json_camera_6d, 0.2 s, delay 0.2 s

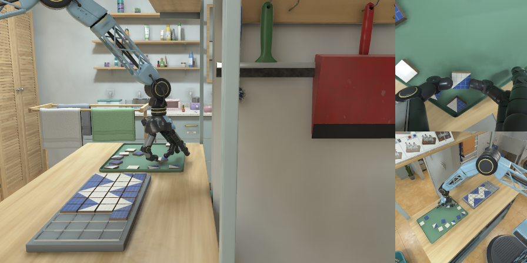R -144 107 1312, 3 98 20, 70 -16 69, 32, tips 0 -29 158, 30 114 166, 0 26 160, -30 114 166. Camera 364, 0 -98 -18
{"arm": {"position": [-0.144, 0.107, 1.312], "rotation": [-0.711, -0.123, 0.692, 0.702, -0.162, 0.693], "gripper": 0.032, "thumb": [0.000, -0.029, 0.158], "index": [0.030, 0.114, 0.166], "middle": [0.000, 0.026, 0.160], "ring": [-0.030, 0.114, 0.166]}}

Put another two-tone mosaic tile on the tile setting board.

{"arm": {"position": [-0.150, 0.084, 1.274], "rotation": [-0.680, -0.135, 0.721, 0.733, -0.165, 0.660], "gripper": 0.017, "thumb": [0.000, -0.026, 0.157], "index": [0.030, 0.106, 0.170], "middle": [0.000, 0.023, 0.158], "ring": [-0.030, 0.112, 0.167]}}
